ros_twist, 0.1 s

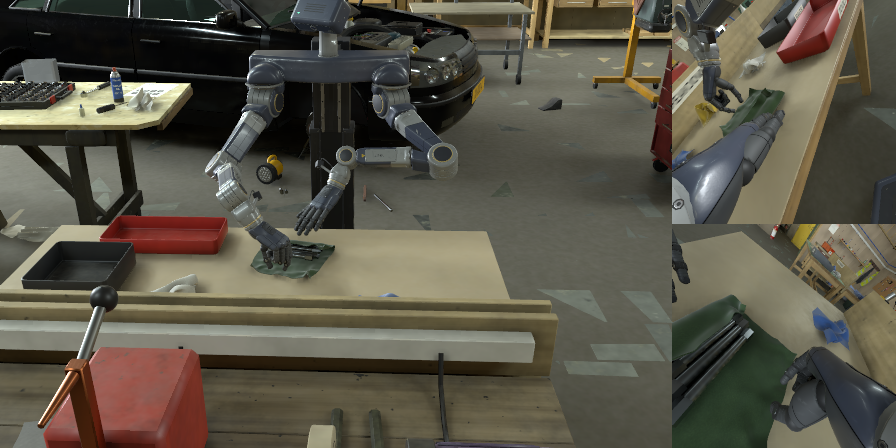R 615 -113 846, 0 0 -100, 24 97 0, 16, tips 15 25 124, 15 68 125, 7 43 75, -10 41 66, -21 39 60. L 329 -12 834, 0 0 -100, -77 64 0, 30, tips 55 -104 75, 27 -143 97, 4 -154 102, -18 -145 98, -39 -123 85. Base. Camera 2239 151 1744, -90 -5 -43, -6 100 -1

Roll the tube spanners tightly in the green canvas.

right_twist: {linear: {x: 0.002, y: 0.006, z: -0.019}, angular: {x: 0.00, y: 0.00, z: 0.00}}
right_gripper: {position: 0.015}
right_thumb: {thumb_x: 0.000, thumb_y: 0.000, thumb_z: 0.000}
right_index: {index_x: 0.000, index_y: 0.000, index_z: 0.000}
right_middle: {middle_x: 0.000, middle_y: 0.000, middle_z: 0.000}
right_ring: {ring_x: 0.000, ring_y: 0.000, ring_z: 0.000}
right_little: {little_x: 0.000, little_y: 0.000, little_z: 0.000}
left_twist: {linear: {x: 0.014, y: 0.024, z: -0.024}, angular: {x: 0.02, y: -0.03, z: -0.20}}
left_gripper: {position: 0.030}
left_thumb: {thumb_x: 0.000, thumb_y: 0.000, thumb_z: 0.000}
left_index: {index_x: 0.000, index_y: 0.000, index_z: 0.000}
left_middle: {middle_x: 0.000, middle_y: 0.000, middle_z: 0.000}
left_ring: {ring_x: 0.000, ring_y: 0.000, ring_z: 0.000}
left_little: {little_x: 0.000, little_y: 0.000, little_z: 0.000}
cmd_vel: {linear: {x: 0.000, y: 0.000}, angular: {z: 0.00}}
